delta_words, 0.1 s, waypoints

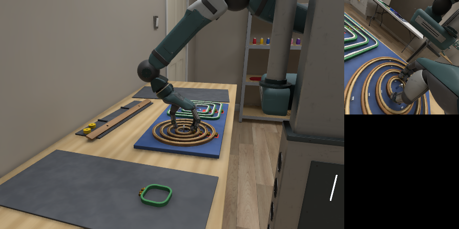R 44 358 874, 5 99 10, 97 -2 -24, 46, tips 15 15 124, 21 74 125, 4 77 124. Base. Camera 400, 0 34 94, 100 0 0

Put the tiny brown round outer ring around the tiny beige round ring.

R left 1 down 5 near 2 tipaway 1 cw 1 close 1t500500500i500500500m500498501 B500500500
